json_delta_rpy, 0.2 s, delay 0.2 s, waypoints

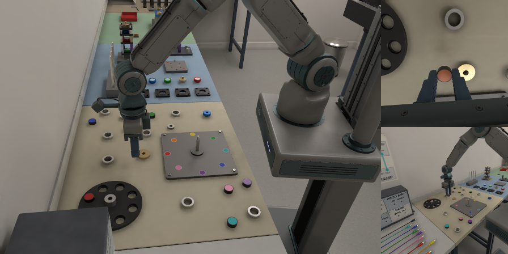R 563 192 911, -1 0 -100, 17 -99 0, 24. Base. Camera 414 880 1490, 0 -81 -58, -100 -3 5

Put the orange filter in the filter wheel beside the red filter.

{"arm": {"position": {"x": 51.2, "y": 77.3, "z": -4.0}, "rotation": {"roll": 0.3, "pitch": -0.3, "yaw": -0.7}, "grip": 0.00}, "base": {"forward": -0.3, "left": 0.0, "turn_left": 0.0}}
